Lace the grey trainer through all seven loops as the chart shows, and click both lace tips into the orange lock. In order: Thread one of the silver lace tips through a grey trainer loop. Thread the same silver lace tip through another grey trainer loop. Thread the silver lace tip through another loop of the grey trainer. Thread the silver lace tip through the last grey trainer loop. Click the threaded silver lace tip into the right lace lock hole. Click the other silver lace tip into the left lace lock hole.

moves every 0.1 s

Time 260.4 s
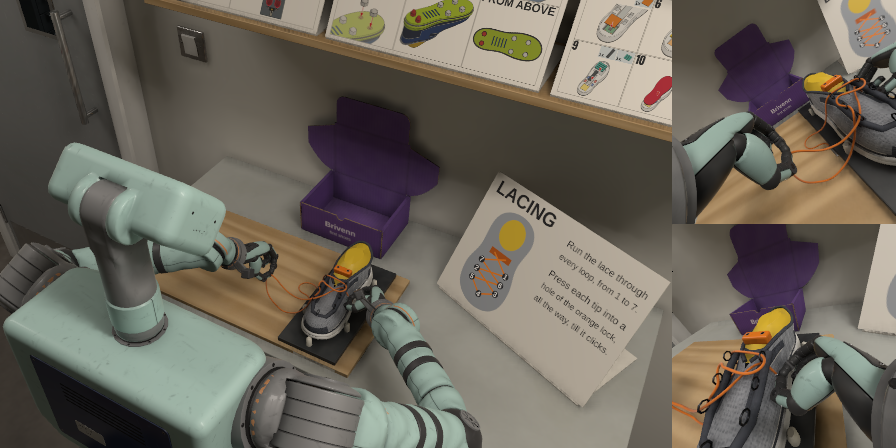C540 R507770499425553539552512584000t514532591i516545592m506537562e545732391 L465760506528596501455514412000t515466591i516457593m505462552e368729478

Rt500503500
Rt500501498i500498498
Rt501503497i501496496m500500498
R499498499t501505496i501494495m500500497
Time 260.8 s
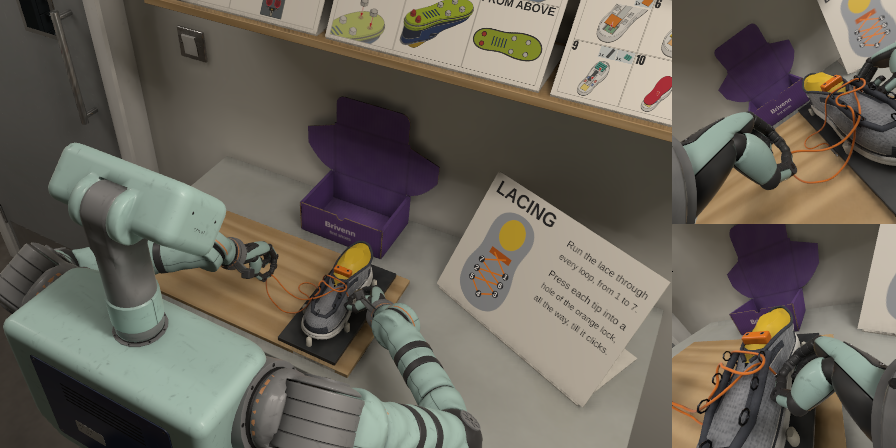C540 R507770499425553539552512584000t514532590i516544592m506537562e545732391 L465760506528596501455514412000t515466591i516457593m505462552e368729478

R500497498i501494497
R501497498m500500497
R501497498
R501497498t501505498m500500497
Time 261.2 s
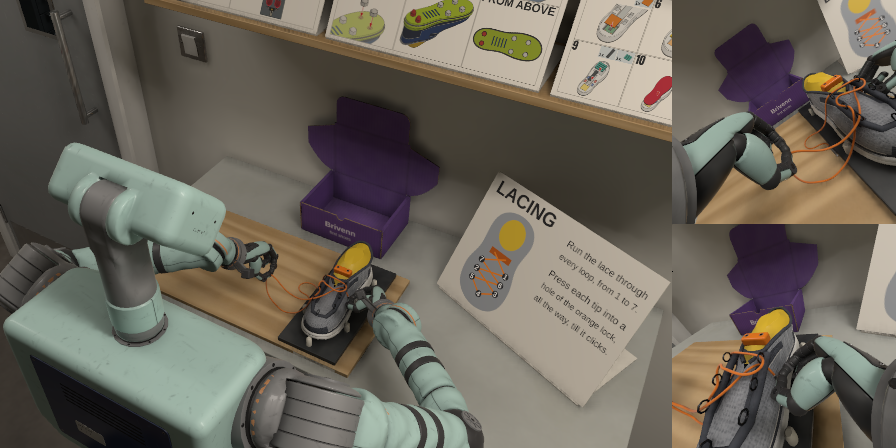C540 R508770498425553539552512584000t515533589i516542591m506537558e546732391 L465760506528596501455514412000t515466591i516457593m505462552e368729478

Ri501495497
Rm500500497
hold
Rm500500498
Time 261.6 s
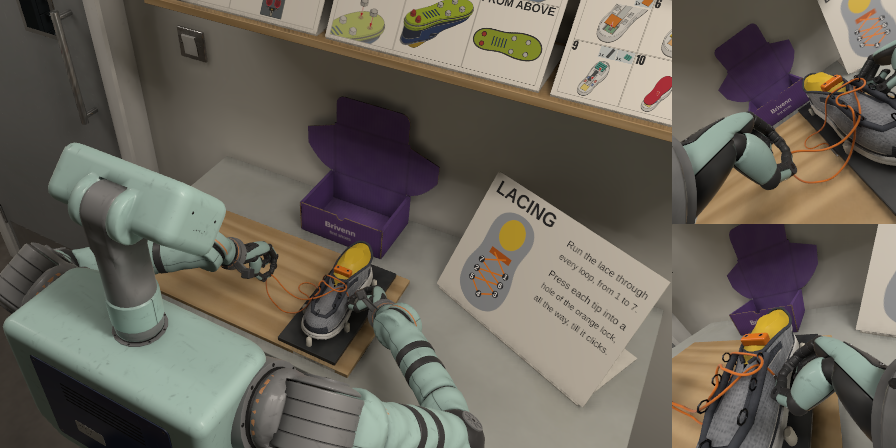C540 R508770498425553539552512584000t515533589i516542591m506537555e546732391 L465760506528596501455514412000t515466591i516457593m505462552e368729478

Rm500500498
Rt500501500i500499500
Rm500501500
Rm500500502
Ri500499499
Rt500499500i500503500m500501503
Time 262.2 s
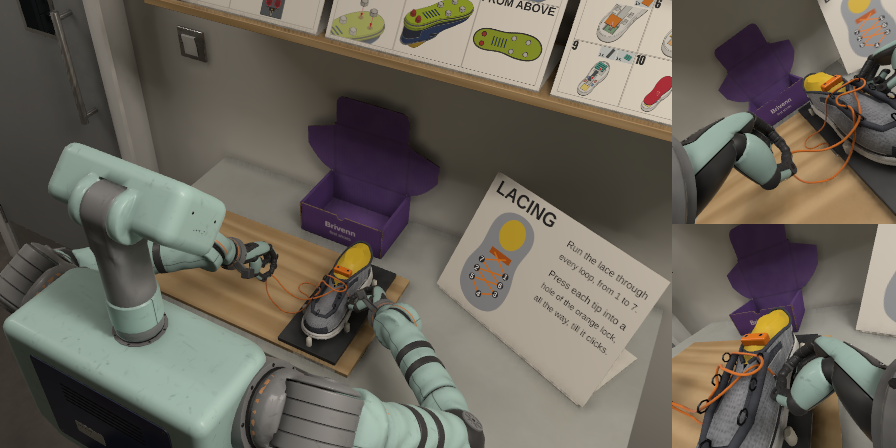C540 R508770498425553539552512584000t515533590i516543591m506537555e546732391 L465760506528596501455514412000t515466591i516457593m505462552e368729478

Rt500496500i499507500m499500504
Rt500495500i499507500
Ri499505500
Rm500500502
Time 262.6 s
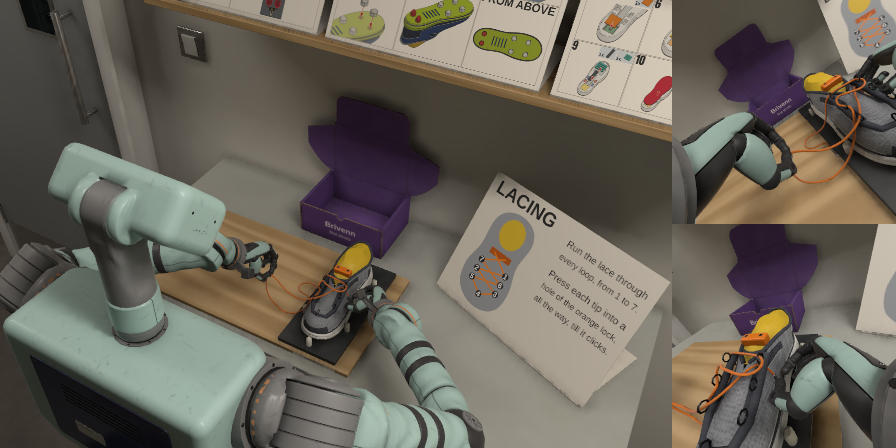C540 R508770498425553539552512584003t514528590i515550591m505537559e546732391 L465760506528596501455514412000t515466591i516457593m505462552e368729478

hold
Rm500500502
R499499499501499501500m500500502
R499499498503499502500
R500498498504499502500
